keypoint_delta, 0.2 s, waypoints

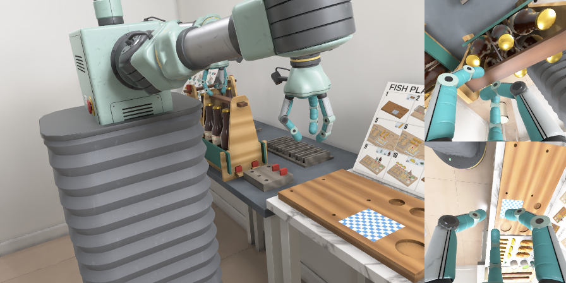R 187 247 732, 5 100 6, 100 -5 5, 37, tips 0 -26 147, 23 13 146, -23 13 147. L -3 244 1335, -2 100 -1, 44 0 -90, 35, tips 0 -17 121, 26 -15 146, -26 -15 147. Base. Camera 538, -4 31 95, 99 11 0

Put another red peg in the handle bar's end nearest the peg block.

R496511561503500506494502489t500500500i499500500m500500500 L490471523501500495497500503t500500499i500500500m500500500 B500500500
